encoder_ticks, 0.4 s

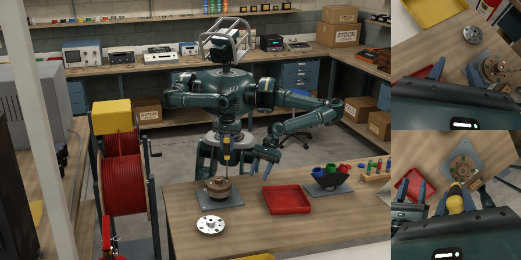R joints 100 -8 -83 63 -83 100 -107, 457 111 254, 0 0 -100, -1 -100 0, 29. L joints 88 74 -98 127 -128 48 48, 487 250 159, 67 -23 -71, -32 -95 0, 50. Torso joints 456. Base. Camera 1789 441 962, -86 -30 -42, -32 95 -3
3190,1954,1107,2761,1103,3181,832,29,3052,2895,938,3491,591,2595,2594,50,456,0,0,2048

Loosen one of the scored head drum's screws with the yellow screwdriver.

3203,1961,1087,2771,1122,3166,1451,0,3052,2895,938,3491,591,2594,2594,50,456,0,0,2048
